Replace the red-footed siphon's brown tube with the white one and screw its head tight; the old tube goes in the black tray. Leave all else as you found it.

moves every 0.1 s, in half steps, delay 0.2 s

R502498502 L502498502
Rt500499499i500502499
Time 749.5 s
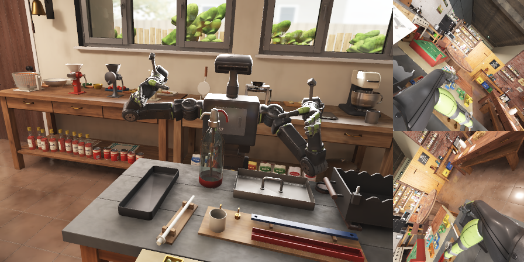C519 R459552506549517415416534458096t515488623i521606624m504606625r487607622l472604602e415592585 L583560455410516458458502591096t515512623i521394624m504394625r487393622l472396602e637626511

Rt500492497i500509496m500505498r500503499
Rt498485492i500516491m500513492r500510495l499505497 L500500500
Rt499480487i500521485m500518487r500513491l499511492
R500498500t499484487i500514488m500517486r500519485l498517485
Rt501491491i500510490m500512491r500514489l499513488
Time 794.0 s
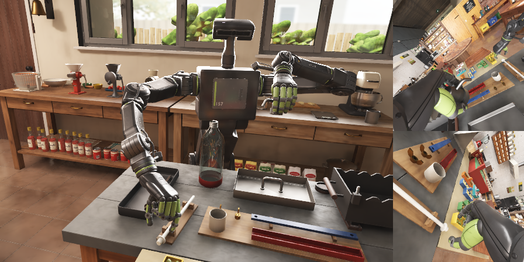C519 R481618392491594467591494460031t515515624i515579625m506544574r490540566l478539559e445551485 L571554464494595470520531593035t515481625i522431626m504432626r487438622l472437609e652536516

R498536500498502502500t500502500i500498500m499500500r500500501l501500500
R500516502t501508499i501490499m500500499r500500499l501500500
R501502504t499496501i499504501m500500502r500500501l500500501
Rm500500501
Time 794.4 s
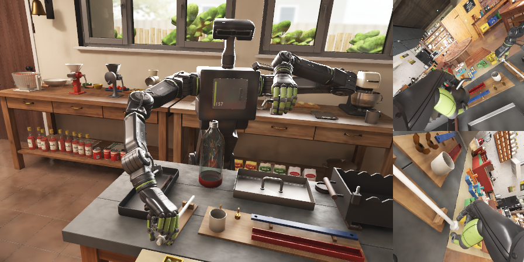C519 R481628391490594466591495459020t515522624i516571625m506544573r490540565l479539559e449559484 L571554464494595470520531593035t516481625i522431626m504432626r487438622l472437609e652536516

hold
Rt500501500i500499500
R502498500t500513500i500487500
R502498498
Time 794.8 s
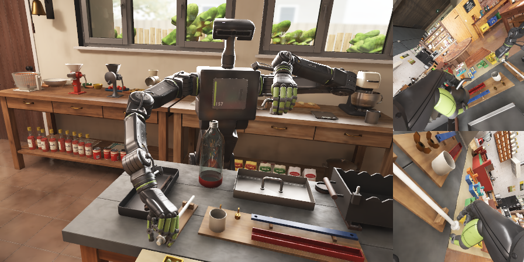C519 R481629391490594466591495459024t515520624i515574626m506544574r490540566l479539559e449559484 L571554464494595470520531593035t516481625i522431626m504432626r487438622l472437609e652536516

R502498498502498498500t500512500i501488500
Rt500504500
R503498504500500500500t500504500
Rt501504499i501494498
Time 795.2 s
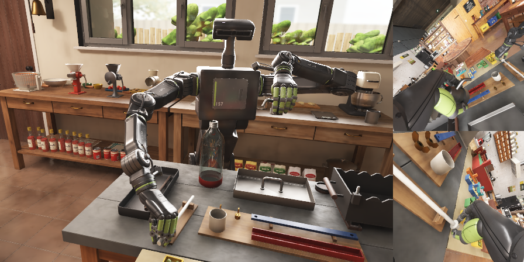C519 R481629390491594466591494459005t515532625i515561626m506544574r490540566l479539559e450560484 L571554464494595470520531593035t516481625i522431626m504432626r487438622l472437609e652536516

Rt501510497i501489496m500500497r500501498l500500498
Rt502511496i502488495r500500497l501500497
Rt501509497i501491497m500500497r500500497
Rt501507498i501494498m500500497r500500497l501501497
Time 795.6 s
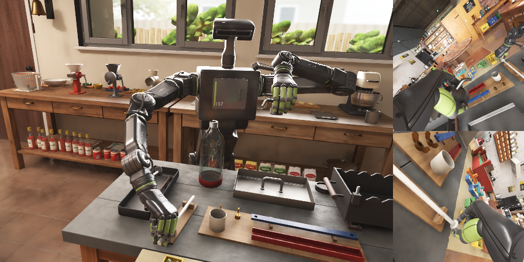C519 R481629390491594467591494459002t515534625i516558625m506544573r490541565l478539558e450560484 L571554464494595470520531593035t516481625i522431626m504432626r487438622l472437609e652536516

Rt501506498i501495498m500500497r500500497
Ri501494498m500500497r500500497l500500498
Rm500500497r500500497l500500498
Rm500500497r500501498l500501498
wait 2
Rt500508498i501492498m500500499r499501499
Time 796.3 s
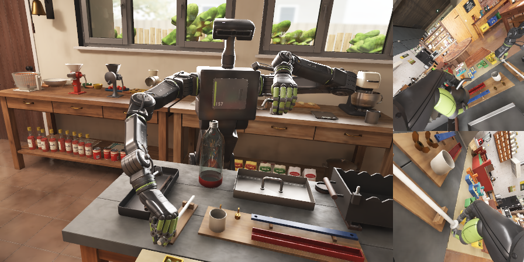C519 R481629390491594467591494459002t515533624i516558625m506544566r490541559l479540553e450560484 L571554464494595470520531593035t516481625i522431626m504432626r487438622l472437609e652536516

Rt501513496i502487496
Rt501516495i502485495m500501498r500501499l500501499
Rt502517494i503484494r500501498
hold
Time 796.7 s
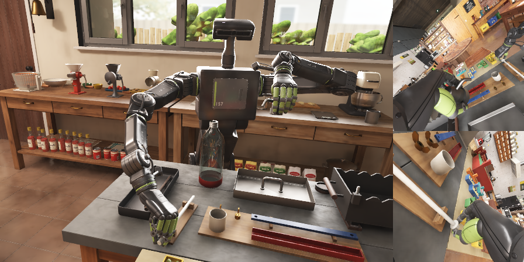C519 R481629390491594467591494459002t515534624i516557625m506544565r490542558l479541552e450560484 L571554464494595470520531593035t516481625i522431626m504432626r487438622l472437609e652536516

Rm500500499r500501499l500500499
R501494504t502516495
R500486502
R500472502
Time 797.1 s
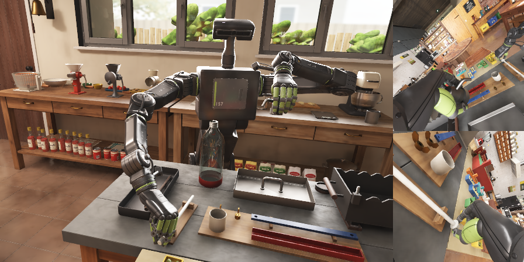C519 R481629390491594467591494459001t515535624i517557626m506545563r490543556l478542551e450560484 L571554464494595470520531593035t516481625i522431626m504432626r487438622l472437609e652536516

R502444502
R502416502
R499392508496496499500
R500380514491492495500
